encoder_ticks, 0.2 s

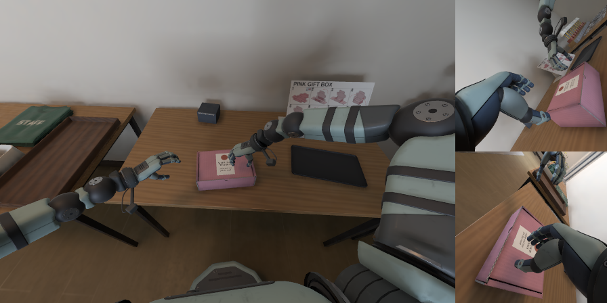R joints 123 35 42 104 18 -21 -86, 495 -101 945, 0 -2 -100, 29 96 -2, 45, tips 12 11 105, 18 68 105, 4 69 106, -11 69 102. L joints 105 76 50 122 -11 -10 -103, 472 151 987, 38 -55 -74, -42 62 -67, 60, tips 13 -3 104, 18 -76 105, 3 -75 105, -11 -76 102. Torso joints 726. Base. Camera 131 -7 1456, 64 -8 -76, -11 -99 0
3451,2441,2523,3228,2255,1804,1072,45,12,11,105,18,68,105,4,69,106,-11,69,102,3239,2907,2617,3440,1924,1935,875,60,13,-3,104,18,-76,105,3,-75,105,-11,-76,102,726,0,0,2048

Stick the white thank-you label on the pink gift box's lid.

3501,2542,2499,3254,2287,1777,1031,60,12,3,105,18,75,106,4,76,105,-11,76,102,3238,2907,2616,3438,1923,1935,875,60,13,-3,104,18,-75,105,3,-75,105,-11,-75,102,726,0,0,2048
